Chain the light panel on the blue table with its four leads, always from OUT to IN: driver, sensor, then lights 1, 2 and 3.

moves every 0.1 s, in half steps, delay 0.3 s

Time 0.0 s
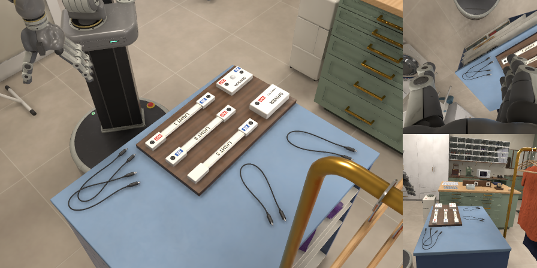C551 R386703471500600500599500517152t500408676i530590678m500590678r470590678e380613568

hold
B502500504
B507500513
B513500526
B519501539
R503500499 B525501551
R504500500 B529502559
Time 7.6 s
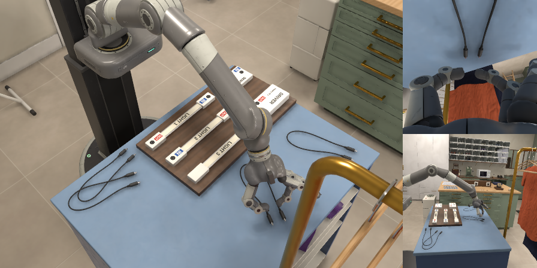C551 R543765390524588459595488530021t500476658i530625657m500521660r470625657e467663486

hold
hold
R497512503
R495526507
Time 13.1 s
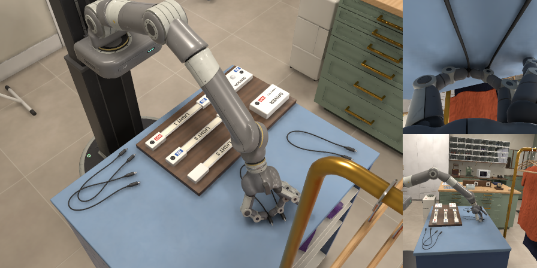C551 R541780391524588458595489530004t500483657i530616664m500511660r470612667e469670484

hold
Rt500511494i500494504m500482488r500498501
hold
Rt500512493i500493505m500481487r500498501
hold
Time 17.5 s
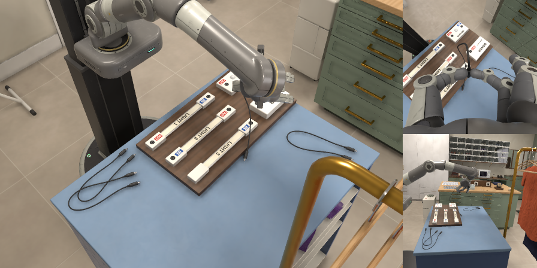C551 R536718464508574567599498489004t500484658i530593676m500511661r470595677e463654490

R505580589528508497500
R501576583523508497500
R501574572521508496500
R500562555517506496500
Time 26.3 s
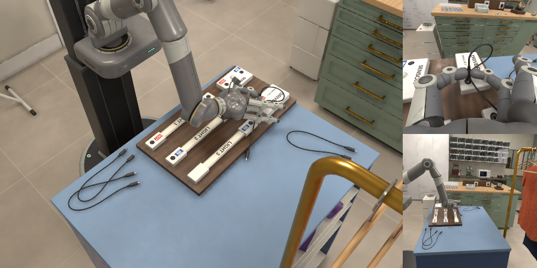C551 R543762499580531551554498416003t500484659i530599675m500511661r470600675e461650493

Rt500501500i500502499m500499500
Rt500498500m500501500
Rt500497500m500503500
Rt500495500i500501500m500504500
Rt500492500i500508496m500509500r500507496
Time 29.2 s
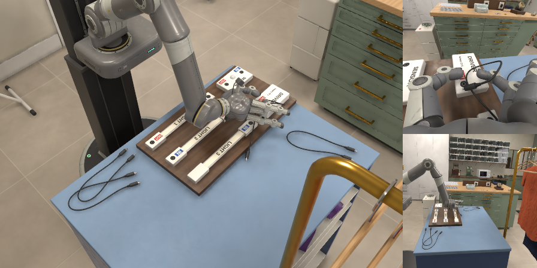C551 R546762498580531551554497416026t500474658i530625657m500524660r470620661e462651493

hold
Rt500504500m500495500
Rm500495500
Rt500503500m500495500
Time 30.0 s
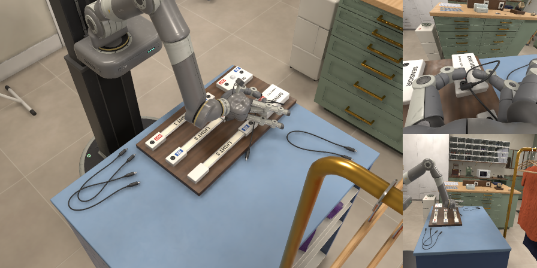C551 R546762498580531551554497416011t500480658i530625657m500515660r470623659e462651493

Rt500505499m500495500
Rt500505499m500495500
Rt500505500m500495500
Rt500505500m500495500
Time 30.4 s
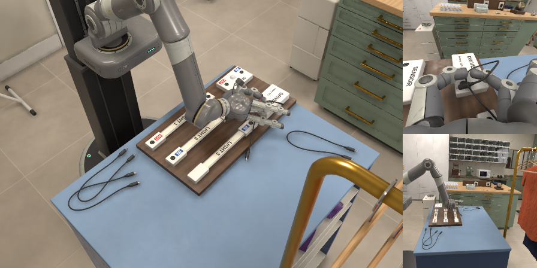C551 R546762498580531551554497416002t500484658i530625657m500510660r470623659e462651493

Rt500505499
Rt500506499
Rt500506498
R500502500t500506499
Rt500504496i500499501m500492495
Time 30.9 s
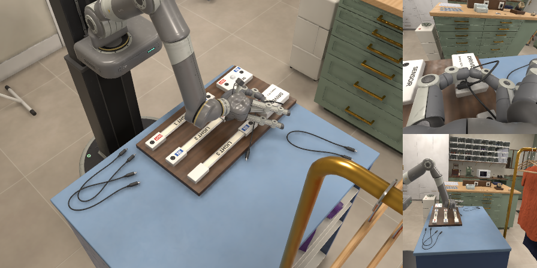C551 R546762498580531551554497416000t500488659i530625657m500507662r470623659e462651493

Rt500510492i500495504m500482488r500499501
Rt500517487i500493506m500471478r500496504
Rt500522483i500493506m500465471r500492506
Rt500521484i500492506m500466472r500491507
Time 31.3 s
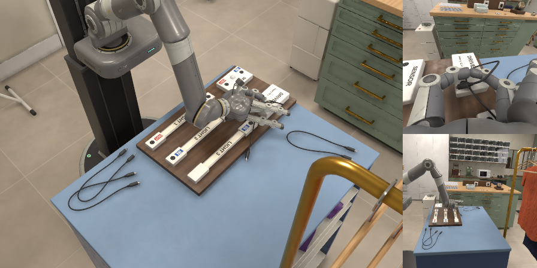C551 R546762498580531551554497416000t500489660i530625657m500508663r470623659e462651493

Ri500492506r500492506
Ri500492506r500492505
Ri500492505r500492505
Ri500492505r500492505
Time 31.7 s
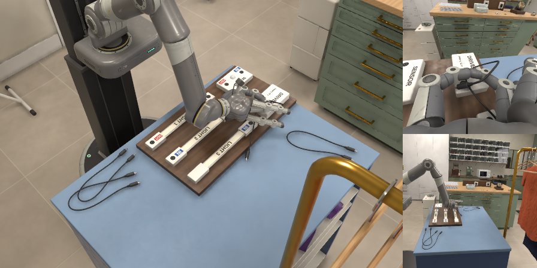C551 R546762498580531551554497416000t500490658i530617664m500506661r470615665e462651493

Ri500494504r500492505
Ri500493504
Ri500496502
Ri500498501
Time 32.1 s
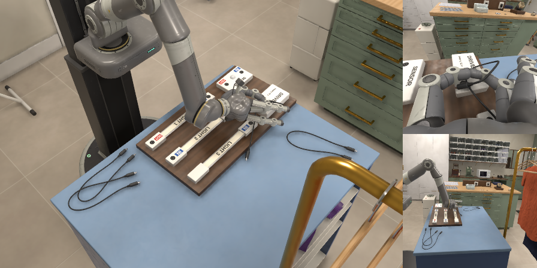C551 R546762498580531551554497416000t500490658i530606671m500506661r470606671e462651493

Ri500498501r500499500
hold
Rr500499500
Rr500497501
Ri500499500
Rr500497501
Ri500499500r500498501
Ri500497501
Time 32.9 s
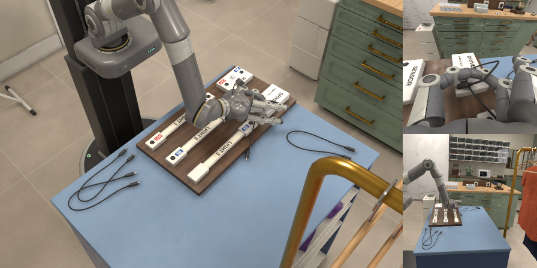C551 R546762498580531551554497416000t500490658i530599675m500506661r470599675e462651493

Ri500497501
Ri500497501r500499500
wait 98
R500494500
R500488500
R501478498
R501472494
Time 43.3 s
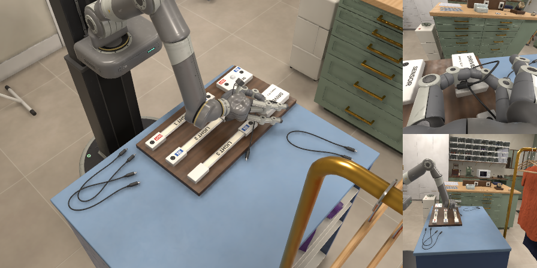C551 R546762498580531551554497416000t500490658i530594676m500506661r470594676e462651493

R500468485498498504500
R501472472495498507500
R501480457493498510500
R501488446493496512500
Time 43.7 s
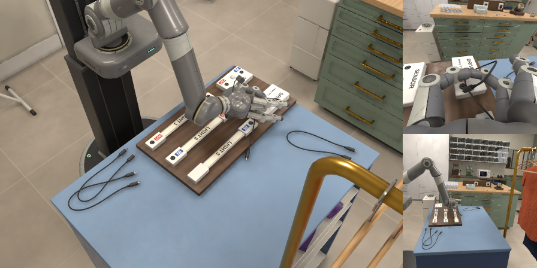C551 R546758498580531551554497416000t500490658i530594676m500506661r470594676e461648494

R503494438492496514500
R504496434491496516500
R504498434489496515500
R502498434489496515500
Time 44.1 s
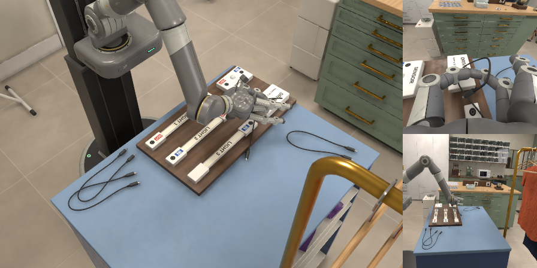C551 R546754490578538551555498417000t500490658i530594676m500506661r470594676e459644497

R502498434489496515500
R502498434489498515500
R504498434489498515500e518518499
R504498434489496515500
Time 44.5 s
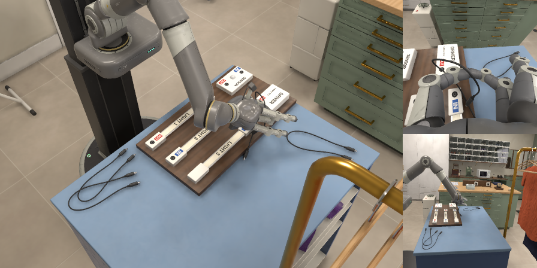C551 R547753474570551550559498419000t500490658i530594676m500506661r470594676e461646496

R504498434489496515500
R502498434487496514500
R502498435487496514500
R504498434487498514500
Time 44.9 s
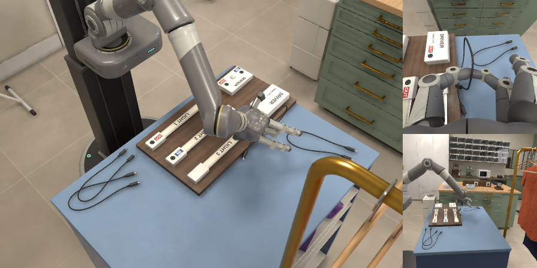C551 R547753459561563547562499421000t500490658i530594676m500506661r470594676e464651494

R504498434487498514500
R502498434487496514500
R504500436488496512500
R504502436488496512500
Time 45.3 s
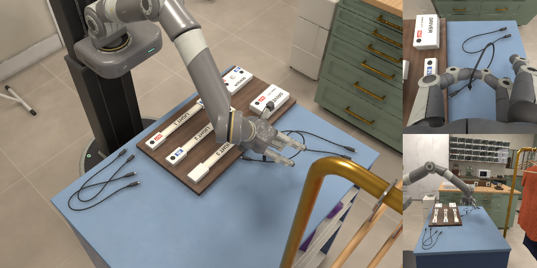C551 R548753444552574543564499423000t500490658i530594676m500506661r470594676e467658491

R502506444486498512500
R504514456483498508500
R502526470481498505500
R501536483478500501500
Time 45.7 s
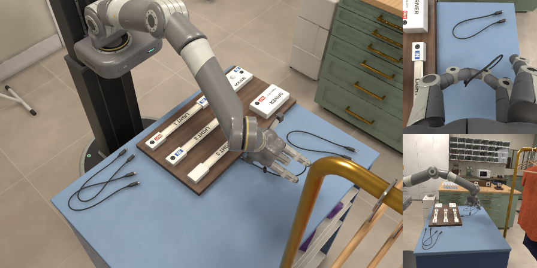C551 R548753431544581538566500425000t500490658i530594676m500506661r470594676e470670485

R502544494475502498500
R500546500475502498500e516460544
R498544504477502499500e517466542
R498536504481504498500
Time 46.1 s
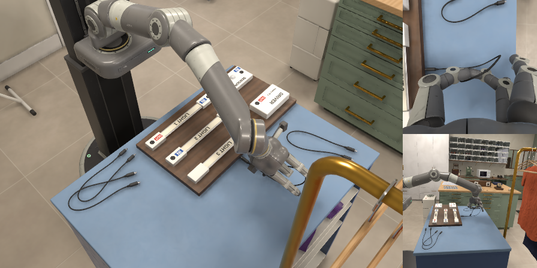C551 R549758422538588528568494427000t500490658i530594676m500506661r470594676e472673485

R499524502486502498500
R500514500492500499500
R499508502496500500500
hold
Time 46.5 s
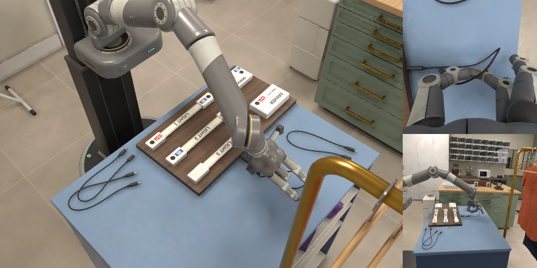C551 R549769422540591511566479428000t500490658i530594676m500506661r470594676e475667493

hold
hold
hold
hold
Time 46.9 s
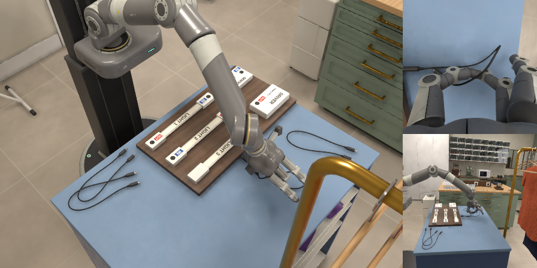C551 R549771421541591507566476429000t500490658i530594676m500506661r470594676e476665494

hold
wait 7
R501500498500502500500t500518488i500502499m500470477r500503499
Rt500502504i500513493m500490498r500513494
R501500498t500477515i500525485m500522513r500520488
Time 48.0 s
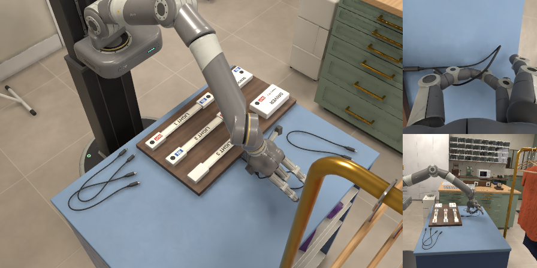C551 R549771422541591506566476429000t500490658i530594676m500506661r470594676e476665494

R502500496t500464516m500538515r500525484
R502500494i500515489m500538512
R504500495i500510492r500511491
R505498493
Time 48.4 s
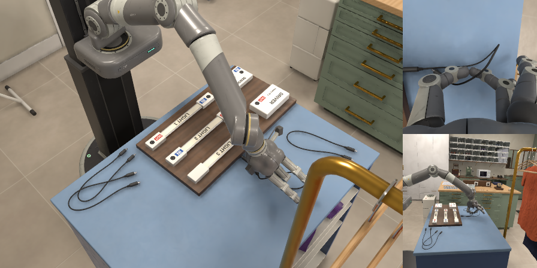C551 R549771421541591506565476428010t500481667i530611667m500514669r470609669e476665494

R505496493i500504497r500504496
R508498492t500498499r500503497
R508496491
R509496489
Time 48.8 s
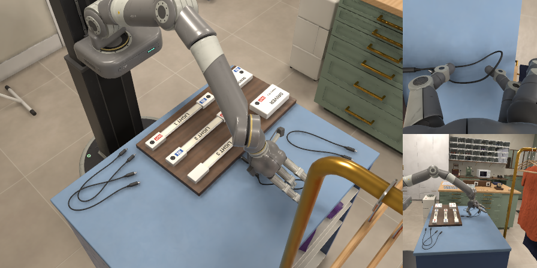C551 R550771420541591506565476428069t500453676i530625657m500546678r470621660e476667493

R510494487r500503497
R513488486
R513478486r500503497
R509466489r500503497
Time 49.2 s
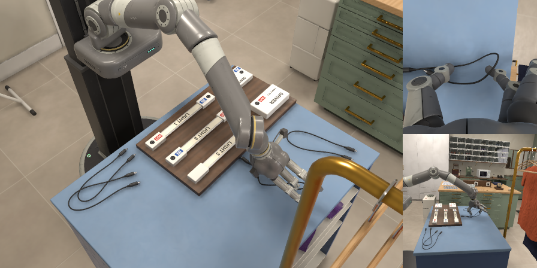C551 R552770418541591506565476428070t500452676i530625657m500546678r470620661e477669492

R508458491r500503497
R508450492r500503497
R504448495r500503497
R501448498
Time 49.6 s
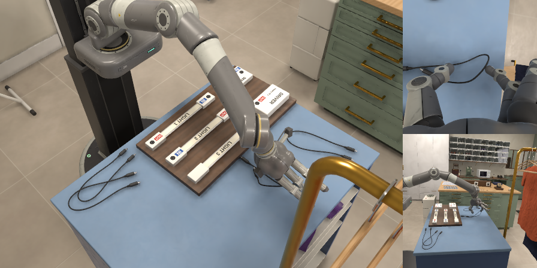C551 R555764415541591506565476428071t500452676i530625657m500546678r470618663e477672491

R500456500r500505496
R500474500r500506495
R500492500
R500500500r500505496
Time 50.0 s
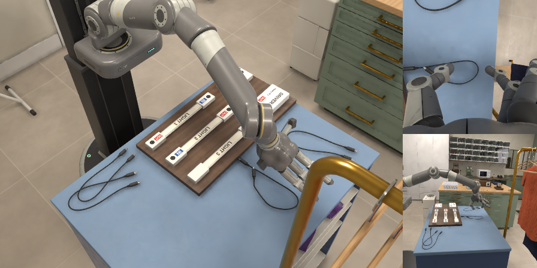C551 R555753414541591506565476428071t500452676i530625657m500546678r470615665e475669491

Rr500505496
Rt500504494m500496494r500505495
R496502505499504502500t500508489m500488483r500503497
R492504509498512506500t500511483m500489484
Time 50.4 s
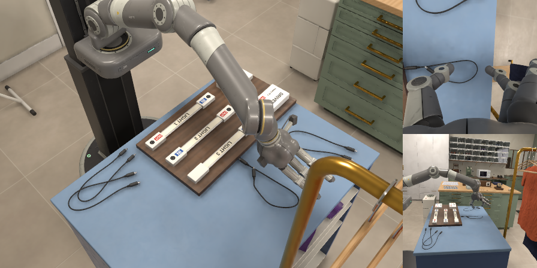C551 R555751414541591506565476428071t500452676i530625657m500546678r470619662e475668491

R486504518495524511500t500511487m500490489
R478506525493532517500m500491496
R471510531492542523500t500504497m500490499e537472581
R467512536493550525500t500503499m500495500e545486587
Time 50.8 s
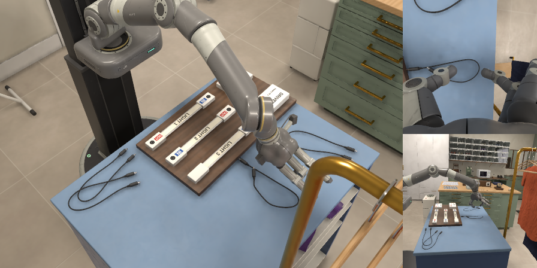C551 R554751415539592504563476426051t500460666i530625657m500535664r470621660e475666493

R466512538494552528500t500503500m500495500
R466512533495554531500t500505502m500496500
R467512531499554532500t500506501
R471514533502552531500
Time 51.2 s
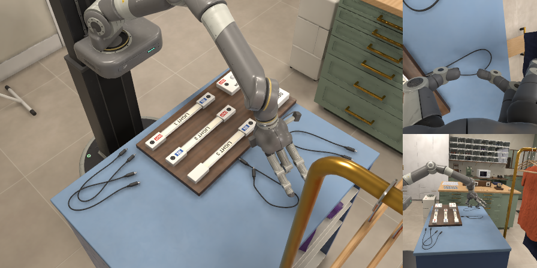C551 R547754422521597488536481409033t500468657i530625657m500525660r470621660e482659510

R469514532504552530500t500504500
R467514531509552530500t500500499m500498499
R467516531512552529500t500504498i500496503m500491496r500501499
R465518531514550528500t500500499i500499500m500498499r500504497
